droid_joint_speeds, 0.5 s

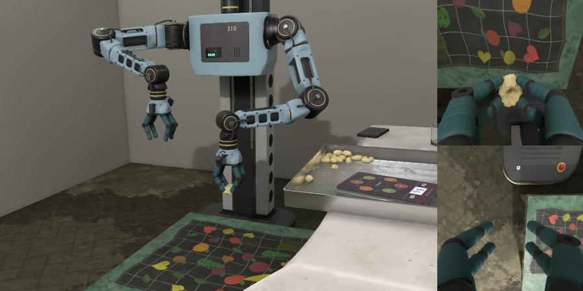R joints 89 54 -118 132 69 -69 -9, 321 -171 296, 0 0 -100, 0 100 0, 48, tips 19 -32 131, 19 32 131, -19 32 131, -19 -32 131. L joints 17 27 -53 98 30 -87 140, 366 117 151, -1 0 -100, 0 -100 0, 17, tips 19 16 131, 19 -17 131, -19 -17 131, -19 17 131. Torso joints 541. Camera 1650 680 619, -88 -41 -23, -42 91 -3

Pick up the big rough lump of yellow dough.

[0.00, 0.00, 0.00, 0.00, 0.00, 0.00, 0.00, 0.57, 0.000, 0.000, 0.000, 0.000, 0.000, 0.000, 0.000, 0.000, 0.000, 0.000, 0.000, 0.000, -0.09, -0.42, -0.19, -0.60, -0.30, 0.36, 0.10, 0.86, 0.000, 0.000, 0.000, 0.000, 0.000, 0.000, 0.000, 0.000, 0.000, 0.000, 0.000, 0.000, 0.000]
